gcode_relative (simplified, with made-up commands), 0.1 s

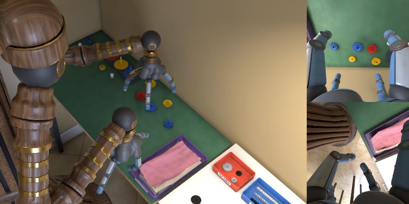R 299 -214 974, -1 5 -100, 54 -84 -5, 28, tips 0 -24 179, 146 0 157, 0 24 179, -146 0 158. L 563 147 924, 0 0 -100, -88 48 0, 195, tips 0 111 179, 110 0 179, 0 -109 179, -110 0 179. Base. Camera 21 -1018 2297, 29 59 -75, 91 -41 3

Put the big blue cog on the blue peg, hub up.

T2 G91 G1 X0.0 Y0.3 Z-1.6 A0.0 B0.0 C0.0 S189.2
T2 M100 (thumb) 0.0 -12.2 0.0
T2 M100 (index) -5.5 0.0 -0.2
T2 M100 (middle) 0.0 6.2 0.0
T2 M100 (ring) 5.3 0.0 -0.6
